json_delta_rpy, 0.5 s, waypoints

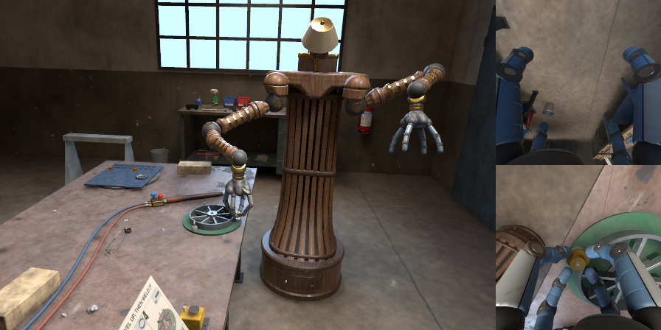R 689 -333 812, 0 0 -100, -18 -98 0, 43, tips 0 -31 179, 32 0 179, 1 32 179, -31 0 179. L 551 480 1162, 32 4 -95, -75 61 -23, 195, tips 0 110 179, 110 0 179, 0 -110 179, -110 0 179. Base. Camera 2228 -8 1571, -94 -17 -31, -19 98 3

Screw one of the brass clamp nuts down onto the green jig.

{"right": {"position": {"x": 0.3, "y": 0.0, "z": 0.5}, "rotation": {"roll": -0.1, "pitch": 0.1, "yaw": 54.7}, "thumb": {"thumb_x": 0.0, "thumb_y": 0.2, "thumb_z": 0.0}, "index": {"index_x": -0.4, "index_y": 0.0, "index_z": 0.0}, "middle": {"middle_x": -0.2, "middle_y": 0.3, "middle_z": 0.1}, "ring": {"ring_x": -0.6, "ring_y": 0.1, "ring_z": 0.4}}, "left": {"position": {"x": -0.2, "y": 0.0, "z": 0.2}}}
